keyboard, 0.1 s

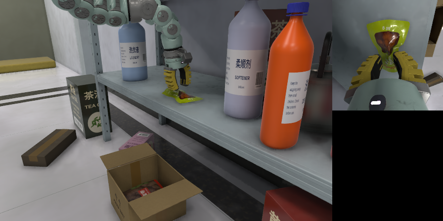R 40 194 793, 15 99 9, -82 17 -55, 26. Camera 651, -1 34 94, 100 3 0

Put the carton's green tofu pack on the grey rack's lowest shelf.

> r3 z36
